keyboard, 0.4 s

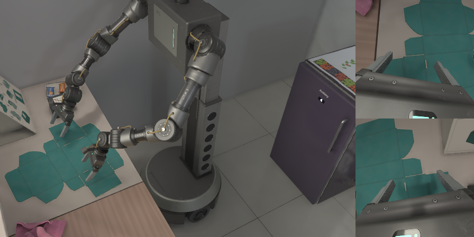R -588 1368 1346, -45 82 -36, -63 0 78, 110. L -388 1372 1081, -54 82 -18, -33 -2 94, 110. Base. Camera 1457, 2 69 73, 100 -3 0

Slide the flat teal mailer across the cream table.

L> a6 r2 w4
